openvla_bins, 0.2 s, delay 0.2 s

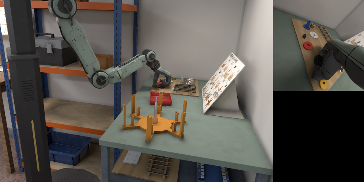R 169 -22 1529, -2 94 33, 89 -13 44, 27, tips 22 24 129, 22 89 130, 8 52 89, -13 48 79. Base. Camera 470, 3 -95 -32

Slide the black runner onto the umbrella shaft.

128 126 127 128 128 128 25 129 130 125 128 126 127 128 128 125 128 128 126 128 128 128
